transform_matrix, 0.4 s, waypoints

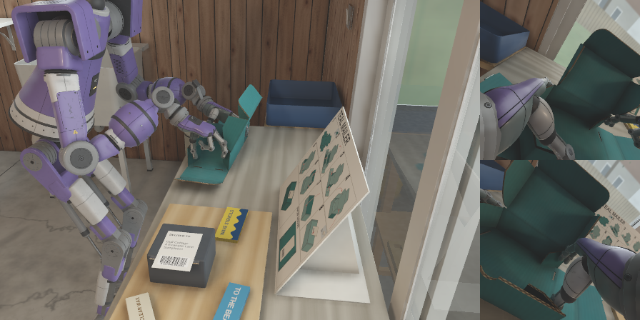R 431 -95 50, 19 -3 -98, 97 -13 19, 80, tips 12 0 124, 22 94 126, 6 95 125, -10 40 66. L 452 68 55, 15 -87 -46, -97 -23 12, 96, tips 17 37 106, 21 -131 106, 4 -130 108, -12 -131 104. Base. Camera 650 -1244 646, -9 88 -47, 99 11 1
right matrix: 0.133 0.973 0.191 0.431 0.991 -0.130 -0.026 -0.095 0.000 0.193 -0.981 0.050; gripper: 0.080; thumb: 0.012 0.000 0.124; index: 0.022 0.094 0.126; middle: 0.006 0.095 0.125; ring: -0.010 0.040 0.066
left matrix: 0.208 -0.966 0.153 0.452 -0.431 -0.231 -0.872 0.068 0.878 0.115 -0.464 0.055; gripper: 0.096; thumb: 0.017 0.037 0.106; index: 0.021 -0.131 0.106; middle: 0.004 -0.130 0.108; ring: -0.012 -0.131 0.104
base: 0.000 0.000 0.000

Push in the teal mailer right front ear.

right matrix: 0.132 0.973 0.190 0.436 0.991 -0.129 -0.026 -0.062 -0.001 0.191 -0.981 0.050; gripper: 0.084; thumb: 0.017 -0.002 0.124; index: 0.025 0.096 0.125; middle: 0.006 0.096 0.125; ring: -0.010 0.040 0.065
left matrix: 0.183 -0.970 0.159 0.452 -0.442 -0.225 -0.868 0.066 0.878 0.088 -0.470 0.046; thumb: 0.001 0.034 0.106; index: 0.021 -0.128 0.108; middle: 0.004 -0.130 0.109
